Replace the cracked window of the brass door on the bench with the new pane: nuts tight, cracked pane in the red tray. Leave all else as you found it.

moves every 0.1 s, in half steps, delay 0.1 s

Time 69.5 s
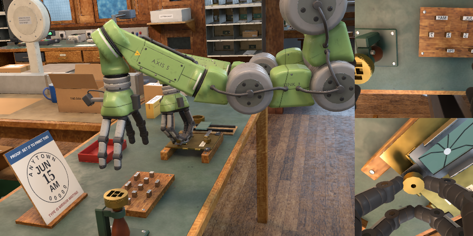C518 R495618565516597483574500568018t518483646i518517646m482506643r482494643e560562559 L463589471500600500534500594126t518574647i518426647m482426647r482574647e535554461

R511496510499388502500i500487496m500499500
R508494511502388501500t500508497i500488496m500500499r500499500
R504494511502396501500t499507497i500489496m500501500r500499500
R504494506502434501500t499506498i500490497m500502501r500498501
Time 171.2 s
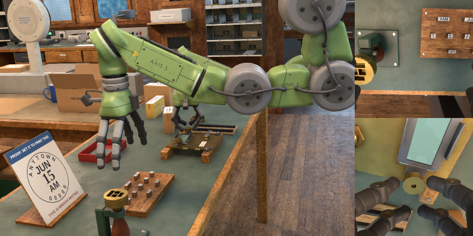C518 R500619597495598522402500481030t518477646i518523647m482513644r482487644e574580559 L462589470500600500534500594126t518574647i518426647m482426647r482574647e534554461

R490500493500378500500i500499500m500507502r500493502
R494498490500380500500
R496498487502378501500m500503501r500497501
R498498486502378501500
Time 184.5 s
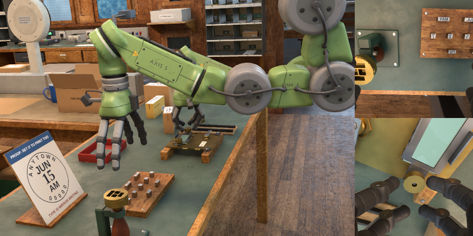C518 R500619597492598520407500464029t519477647i518522646m482515645r482485644e575580559 L462589470500600500534500594126t518574647i518426647m482426647r482574647e534554461

R491498491499382502500m500505501r500495501
R495498488499382502500r500497501
R497498487502382501500
R500500487500380500500
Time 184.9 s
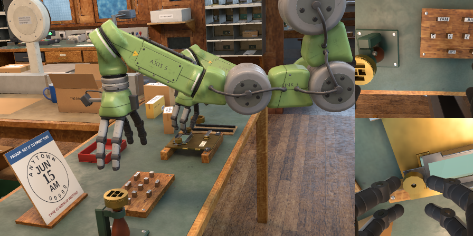C518 R498619595479597507466499406029t519478647i518522647m482521646r482479646e578580559 L462589470500600500534500594126t518574647i518426647m482426647r482574647e534554461

R503498486500380500500
R504498487500382500500
R508500488500382500500
R510498489499380502500
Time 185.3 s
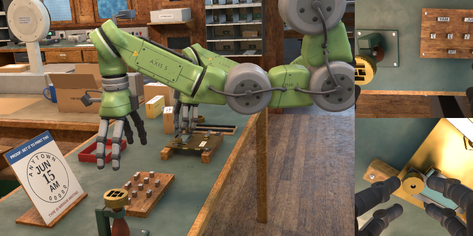C518 R498619592481598489550500413029t519478647i518522647m482522646r482478647e575575563 L462589470500600500534500594126t518574647i518426647m482426647r482574647e534554461

R513498491499382502500
R514498494500382500500
R516500495502380501500
R516498499501380503500
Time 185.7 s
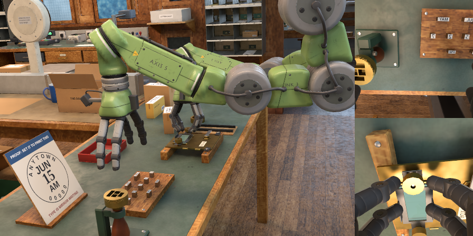C518 R501619590496597478598500482029t519478647i518522647m482522646r482478647e569567566 L462589470500600500534500594126t518574647i518426647m482426647r482574647e534554461

R516498504500380500500
R513498504500380500500
R513498506500382500500
R512498508500382500500
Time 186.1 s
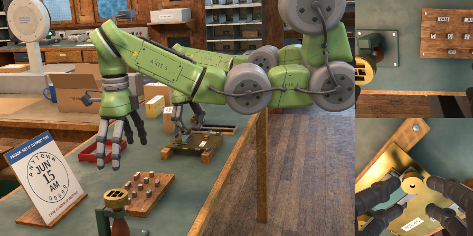C518 R504619590514597482577500563028t519478647i518522647m482522646r482478647e564558567 L462589470500600500534500594126t518574647i518426647m482426647r482574647e534554461

R509498509500390500500
R505498507500430500500
R504498504499472502500
hold
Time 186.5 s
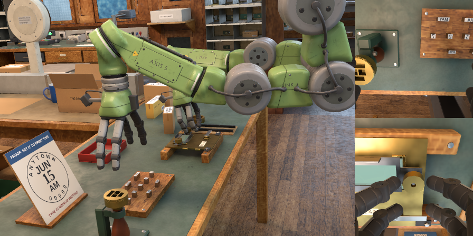C518 R505619592522597494525500597028t519478647i518522647m482522646r482478647e563554565 L462589470500600500534500594126t518574647i518426647m482426647r482574647e534554461

R503500499
Rt500503500i500497500m500498500r500503500
R501502498503504499500t500505500i500495500m500496500r500505500
R501502498503514499500t500505500i500495500r500505500
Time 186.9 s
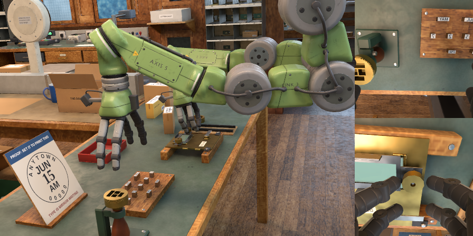C518 R505619592521598494524501597026t519479647i518521647m482521646r482480647e563554565 L462589470500600500534500594126t518574647i518426647m482426647r482574647e534554461

R499500493502552501500t500504500i500495500m500496500r500504500
R498498490500594500500t500505498i500494498m500495499r500506498
R496500491500614500500t500513495i500482493m500484494r500517493
R493500492500618500500t500519491i500473487m500476488r500525487
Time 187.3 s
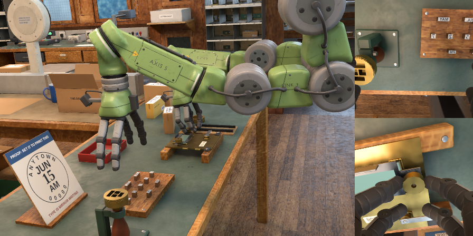C518 R505619591518598488557500582020t519482647i518518647m482517646r482484646e563557566 L462589470500600500534500594126t518574647i518426647m482426647r482574647e534554461

R490498493501618503500t500517492i500477489m500482491r500518491
R488498496501620503500t500517493i500478491m500490496r500510496
R489498499500620500500t500515494i500480492m500492497r500507497
R490498502500620500500t500514495i500481493m500493498r500507498
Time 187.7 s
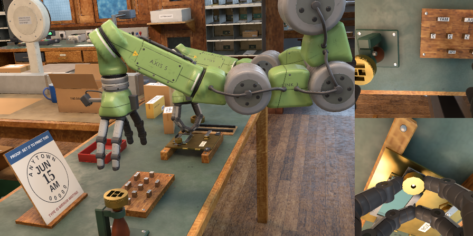C518 R502619589502598479599500510018t518483646i518517646m482507642r482495642e568566566 L462589470500600500534500594126t518574647i518426647m482426647r482574647e534554461

R488498505500618500500t500513495i500483493m500494498r500506498
R491498509500618500500i500484494m500496498r500504498
R493498510500620500500t500510496i500486495m500498499r500502499
R495498511502620501500t500509497i500489496m500499500r500500499
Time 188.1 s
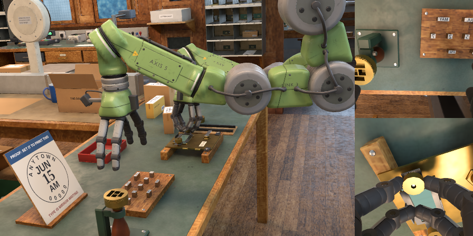C518 R498619591484598486565500424018t518483647i518517646m482507643r482495643e575577563 L462589470500600500534500594126t518574647i518426647m482426647r482574647e534554461

R498498513502620501500t500508497i500490496m500501500r500499500
R500498513501620503500t500508498i500490497r500499501
R504498515499620502500r500499501
R507498513500618500500
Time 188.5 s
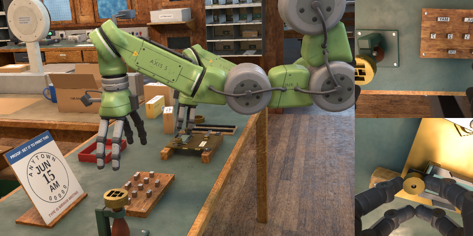C518 R497619594478597504484501401019t518483647i518518647m482509643r482493643e578582559 L462589470500600500534500594126t518574647i518426647m482426647r482574647e534554461

R508500511500618500500t500506498i500490497m500501501
R511500510500618500500t500505498i499492498m500503502r500498501
R513498509500620500500t500504498i499494498m500505502r500496501
R515500505500620500500t501503498i499495498r500495501
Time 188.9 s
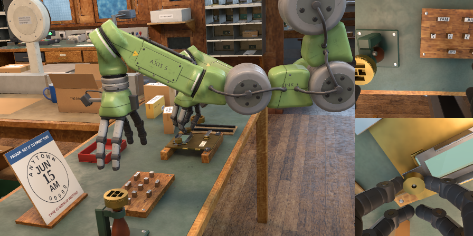C518 R499619597489597519414500448019t518483647i518518647m482510644r482492644e574583559 L462589470500600500534500594126t518574647i518426647m482426647r482574647e534554461

R514498503502618501500t501503499i499495498m500504501r500496501
R515498501502618501500t501505498i499493498m500501500r500499500
R515498496500618500500t500509497i499487496m500495498r500505498
R514500494499620502500t500512496i499483494m500489496r500511496
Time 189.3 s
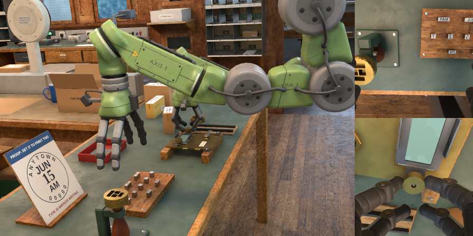C518 R503619597507597522405500532020t519483647i518518647m482514645r482488645e567581560 L462589470500600500534500594126t518574647i518426647m482426647r482574647e534554461

R513500493499618502500t500512495i499482493m500489495r500511495
R512498490500610500500i499484494m500493498r500507498
R508498493500570500500t501510496i499487495m500498499r500502499
R504498497500528500500t501509497i499488496m500499500r500501500
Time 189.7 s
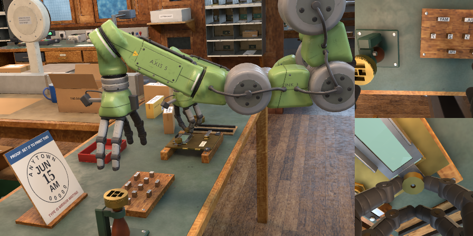C518 R505619595521597510457500590018t518483647i518517646m482507643r482495643e563575563 L462589470500600500534500594126t518574647i518426647m482426647r482574647e534554461

Rt501508497i499490496m500501500r500499500
Ri499491497m500502500
Rt501506498i499493498r500499500
R503498499t500502499i500497499m500499500r500501500
R503496499t500499500i500501500m500499500r500501500
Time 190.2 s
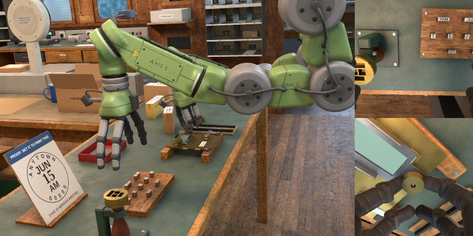C518 R505619595521597509461500592020t518482647i518518646m482509643r482493643e563574563 L462589470500600500534500594126t518574647i518426647m482426647r482574647e534554461

R503490499t500499500m500501500r500499500
R503482499t500498500i500501500r500498500
R503474499t500498500i500502500m500503500r500497500
R503468499500496500500t500495500i500505500m500508501r500491501
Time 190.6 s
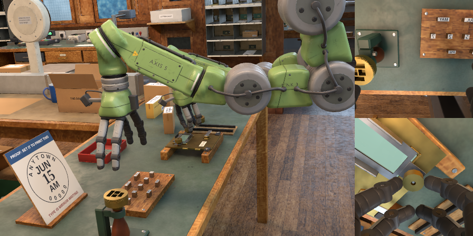C518 R505617595521597509462500592024t518480647i518519647m482510643r482493643e563571563 L462589470500600500534500594126t518574647i518426647m482426647r482574647e534554461

R502468501499472502500t500490500i500510500m500515503r500483503
R501470503497442505500t501486500i500515500m500521503r500477503
R503470499495418506500t501484499i500518500m500523502r500476502
R501468494493404505500t501483499i500518500m500522501r500477501
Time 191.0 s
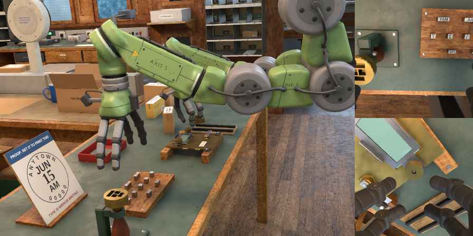C518 R505611595517598512444500583042t518470647i518528647m482523646r482478646e565569562 L462589470500600500534500594126t518574647i518426647m482426647r482574647e534554461

R502468487491398504500t500489499i500512499m500515500
R503470481492398503500t500495500i500506500
R501474476490398502500i500502500
R501478471489398499500
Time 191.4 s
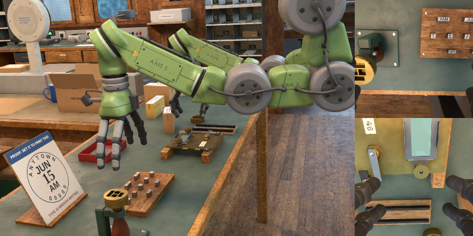C518 R505604592502599513401500515075t519455646i518545647m482544647r482456647e573567559 L462589470500600500534500594126t518574647i518426647m482426647r482574647e534554461

R501480467490398497500m500501500r500499500
R503480463491398496500
R504482460492396494500e504480496
R504484460492400494500
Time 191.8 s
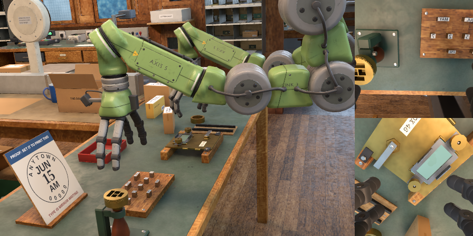C518 R504600585497600506417501444075t519455647i518546647m482545647r482455647e575563558 L462589470500600500534500594126t518574647i518426647m482426647r482574647e534554461

R504488466495410493500e495490497
R503492472495426493500e492494498
R501496485497456496500
hold
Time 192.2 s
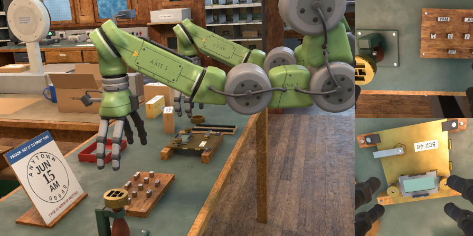C518 R504598578500600501463500407075t519455647i518546647m482545647r482455647e575561557 L462589470500600500534500594126t518574647i518426647m482426647r482574647e534554461

R504500500
R504498500500500500500
hold
hold
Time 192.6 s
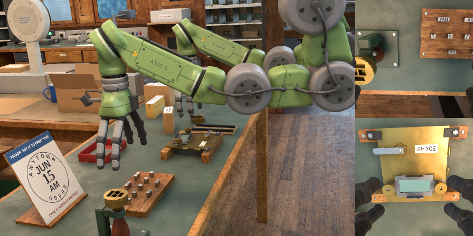C518 R505598578500600501466501406075t519455647i518546647m482545647r482455647e575561557 L462589470500600500534500594126t518574647i518426647m482426647r482574647e534554461

hold
hold
hold
hold
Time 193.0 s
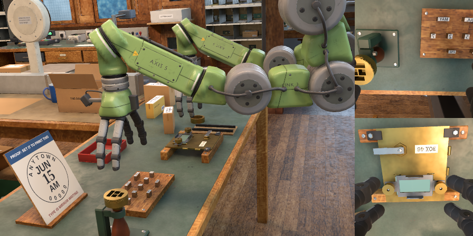C518 R505598578500600501466501406075t519455647i518546647m482545647r482455647e575561557 L462589470500600500534500594126t518574647i518426647m482426647r482574647e534554461

hold
hold
hold
hold
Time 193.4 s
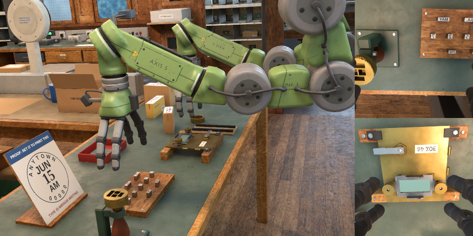C518 R505598578500600501466501406075t519455647i518546647m482545647r482455647e575561557 L462589470500600500534500594126t518574647i518426647m482426647r482574647e534554461

done
